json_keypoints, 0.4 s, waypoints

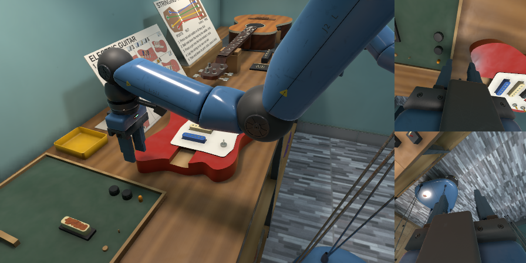R 355 -386 114, 1 0 -100, -5 -100 0, 60. L 531 359 103, 0 -1 -100, 37 -93 0, 36. Base. Camera 8 630 529, 61 -57 -55, -70 -71 -4
{"right": {"points": [354.6, -385.9, 234.2, 357.4, -345.7, 114.2, 353.3, -425.8, 114.1]}, "left": {"points": [531.8, 359.2, 222.8, 541.8, 332.5, 103.0, 521.1, 384.5, 102.7]}, "base": [0.0, 0.0, 0.000]}

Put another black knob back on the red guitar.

{"right": {"points": [354.9, -385.8, 234.2, 357.6, -345.7, 114.3, 353.5, -425.8, 114.2]}, "left": {"points": [539.2, 430.6, 182.2, 549.7, 404.9, 62.1, 529.0, 456.9, 62.2]}, "base": [-0.4, 0.6, 0.000]}
